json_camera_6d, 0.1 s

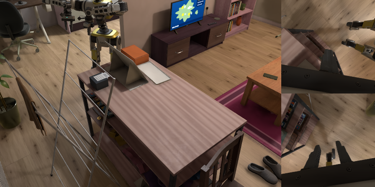R -670 -606 2243, -4 92 40, -99 -9 13, 40. L -463 -539 2154, -12 74 66, 33 -60 73, 0. Base. Camera 2058, -1 -78 -63
{"right": {"position": [-0.670, -0.606, 2.243], "rotation": [-0.156, 0.389, -0.908, -0.987, -0.095, 0.129], "gripper": 0.040}, "left": {"position": [-0.463, -0.539, 2.154], "rotation": [-0.937, -0.306, 0.168, 0.327, -0.600, 0.730], "gripper": 0.000}, "base": [0.000, 0.000, 0.000]}

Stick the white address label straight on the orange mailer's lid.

{"right": {"position": [-0.670, -0.607, 2.243], "rotation": [-0.156, 0.388, -0.908, -0.987, -0.094, 0.129], "gripper": 0.040}, "left": {"position": [-0.463, -0.539, 2.154], "rotation": [-0.937, -0.305, 0.168, 0.327, -0.601, 0.730], "gripper": 0.000}, "base": [0.000, 0.000, 0.128]}
